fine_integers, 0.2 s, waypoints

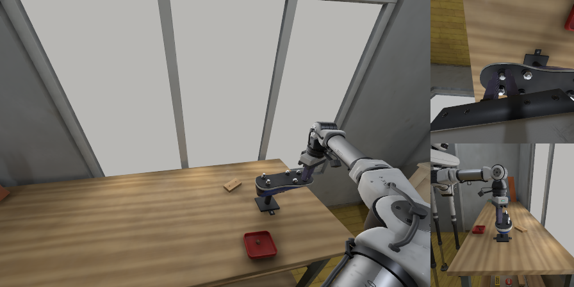R 833 -262 182, 0 -1 -100, -65 76 -1, 15. Base. Camera 259 20 629, 85 20 -49, 23 -97 0
83337,-26209,18235,10820,-29420,149,1488,0,0,0

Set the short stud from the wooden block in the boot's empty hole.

83325,-26138,18737,9026,-30103,159,880,-4,-10,0
